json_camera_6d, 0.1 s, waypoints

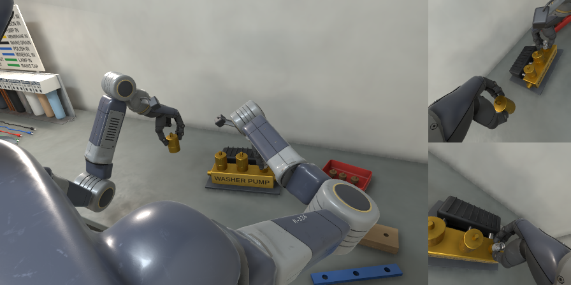R 152 61 852, 11 85 51, 54 -48 69, 15, tips 14 30 125, 24 60 126, 6 61 125, -10 43 56, -22 42 51. L -132 -13 866, 11 85 51, -67 44 -59, 30, tips 15 -23 124, 25 -69 125, 6 -69 126, -10 -43 56, -22 -42 51. Base. Camera 594, -11 -85 -51
{"right": {"position": [0.152, 0.061, 0.852], "rotation": [-0.835, -0.202, 0.511, 0.540, -0.480, 0.691], "gripper": 0.015, "thumb": [0.014, 0.030, 0.125], "index": [0.024, 0.060, 0.126], "middle": [0.006, 0.061, 0.125], "ring": [-0.010, 0.043, 0.056], "little": [-0.022, 0.042, 0.051]}, "left": {"position": [-0.132, -0.013, 0.866], "rotation": [0.730, 0.278, -0.624, -0.675, 0.438, -0.594], "gripper": 0.030, "thumb": [0.015, -0.023, 0.124], "index": [0.025, -0.069, 0.125], "middle": [0.006, -0.069, 0.126], "ring": [-0.010, -0.043, 0.056], "little": [-0.022, -0.042, 0.051]}, "base": [0.000, 0.000, 0.000]}

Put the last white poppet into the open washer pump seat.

{"right": {"position": [0.152, 0.061, 0.852], "rotation": [-0.835, -0.202, 0.512, 0.540, -0.481, 0.691], "gripper": 0.021, "thumb": [0.014, 0.026, 0.125], "index": [0.024, 0.063, 0.126], "middle": [0.006, 0.065, 0.125], "ring": [-0.010, 0.043, 0.056], "little": [-0.021, 0.040, 0.052]}, "left": {"position": [-0.132, -0.013, 0.866], "rotation": [0.738, 0.273, -0.617, -0.666, 0.447, -0.598], "gripper": 0.016, "thumb": [0.018, -0.037, 0.121], "index": [0.023, -0.061, 0.123], "middle": [0.006, -0.062, 0.124], "ring": [-0.010, -0.043, 0.056], "little": [-0.021, -0.042, 0.051]}, "base": [0.000, 0.000, 0.000]}
